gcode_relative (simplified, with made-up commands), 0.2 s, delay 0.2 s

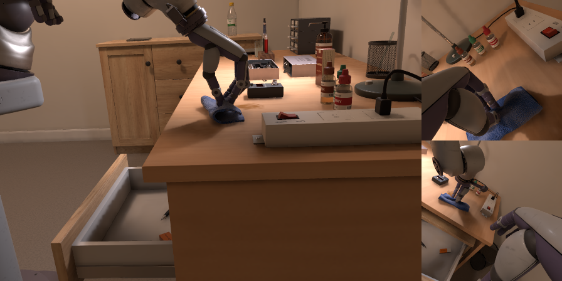R 486 177 946, 8 11 -99, 62 77 14, 106, tips 16 -12 136, 28 115 137, 5 116 138, -18 116 134. L 532 523 780, -3 -6 -100, -44 -90 7, 0, tips 17 -44 135, 23 -61 138, 6 -60 137, -12 -56 134. Camera 1140 126 942, -81 48 -32, 52 85 -5

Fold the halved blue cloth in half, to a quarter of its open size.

T2 G91 G1 X0.3 Y1.3 Z-1.8 A0.6 B-0.3 C0.0 S0.0
T2 M100 (thumb) -2.0 16.6 8.2
T2 M100 (index) 1.0 -10.1 4.3
T2 M100 (middle) 0.0 -7.0 2.4
T2 M100 (ring) 0.2 -4.5 0.0
